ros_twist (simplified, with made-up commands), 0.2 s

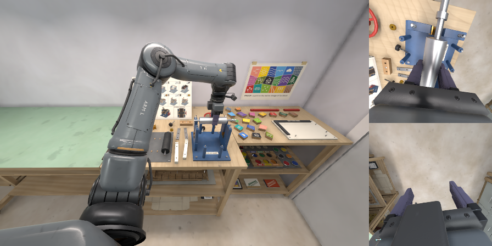R 420 -331 260, 0 0 -100, 0 -100 0, 94. L 403 638 194, 0 0 -100, -11 -99 0, 39. Base. Head 83 36. Camera 170 86 603, 10 80 -59, 99 -12 0

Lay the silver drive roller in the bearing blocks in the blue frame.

right_twist: {linear: {x: 0.000, y: 0.000, z: 0.000}, angular: {x: 0.00, y: 0.00, z: 0.00}}
right_gripper: {position: 0.094}
left_twist: {linear: {x: 0.000, y: 0.000, z: 0.000}, angular: {x: 0.00, y: 0.00, z: 0.00}}
left_gripper: {position: 0.000}
cmd_vel: {linear: {x: 0.000, y: 0.000}, angular: {z: 0.00}}
head: {pan: 0.00, tilt: 0.00}
